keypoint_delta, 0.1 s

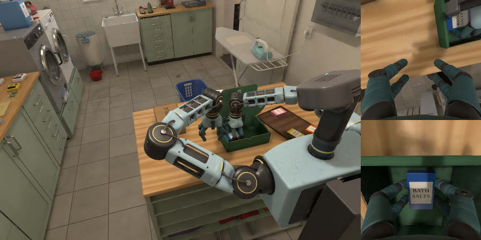R 218 829 896, 0 100 0, -24 0 97, 46, tips 19 -31 131, 19 32 131, -19 32 131, -19 -31 131. L 88 705 769, 1 99 10, 100 0 -2, 50, tips 19 33 131, 19 -34 131, -19 -34 131, -19 32 131. Base. Camera 1756, -5 62 79, 100 8 0

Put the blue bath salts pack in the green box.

R500514499496500515503500485t500510498i500485497m500485497r500514497 L500500500505500499496500499t500501501i500500500m500500500r500501500
